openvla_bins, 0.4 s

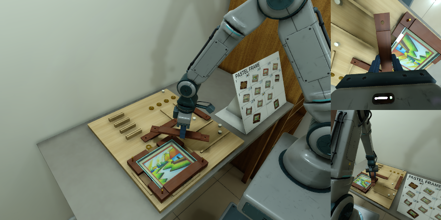R 71 88 866, -4 77 63, -20 61 -76, 33. Base. Camera 731, 4 -77 -63

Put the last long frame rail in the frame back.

82 130 118 132 50 63 53 128 128 128
